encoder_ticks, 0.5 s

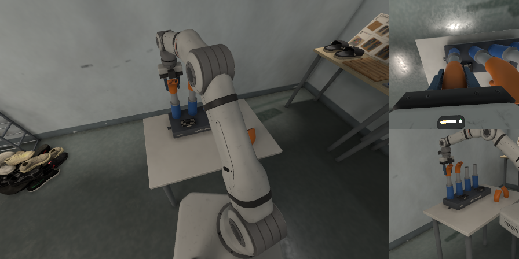R joints -28 43 63 0 74 9, 651 311 274, 0 0 -100, 33 -94 0, 48. Torso joints 448. Base. Camera -1 155 753, 62 4 -79, 6 -100 0
1732,2542,2761,2048,2893,2147,48,448,0,0,2048

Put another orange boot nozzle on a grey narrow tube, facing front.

1732,2543,2768,2048,2884,2146,62,448,0,0,2048
